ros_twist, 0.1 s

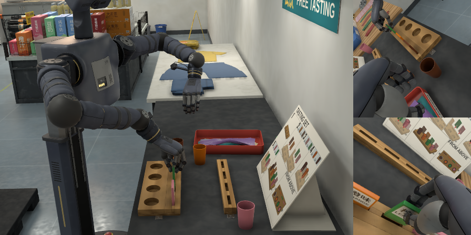R 464 -137 104, 2 1 -100, 94 34 2, 3, tips 15 39 124, 24 56 125, 7 57 125, -11 43 56, -22 42 51. L 362 274 179, 0 0 -100, -14 99 0, 34, tips 15 -22 124, 21 -71 125, 4 -71 125, -12 -72 122, -28 -73 109. Base. Camera 1020 -1343 785, -38 86 -35, 92 39 -4

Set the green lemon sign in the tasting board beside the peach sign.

right_twist: {linear: {x: -0.002, y: -0.003, z: -0.024}, angular: {x: 0.00, y: 0.00, z: 0.00}}
right_gripper: {position: 0.000}
right_thumb: {thumb_x: 0.000, thumb_y: 0.000, thumb_z: 0.000}
right_index: {index_x: 0.000, index_y: 0.000, index_z: 0.000}
right_middle: {middle_x: 0.000, middle_y: 0.000, middle_z: 0.000}
right_ring: {ring_x: 0.000, ring_y: 0.000, ring_z: 0.000}
right_little: {little_x: 0.000, little_y: 0.000, little_z: 0.000}
left_twist: {linear: {x: 0.000, y: 0.000, z: 0.000}, angular: {x: 0.00, y: 0.00, z: 0.00}}
left_gripper: {position: 0.034}
left_thumb: {thumb_x: 0.000, thumb_y: 0.000, thumb_z: 0.000}
left_index: {index_x: 0.000, index_y: 0.000, index_z: 0.000}
left_middle: {middle_x: 0.000, middle_y: 0.000, middle_z: 0.000}
left_ring: {ring_x: 0.000, ring_y: 0.000, ring_z: 0.000}
left_little: {little_x: 0.000, little_y: 0.000, little_z: 0.000}
cmd_vel: {linear: {x: 0.000, y: 0.000}, angular: {z: 0.00}}
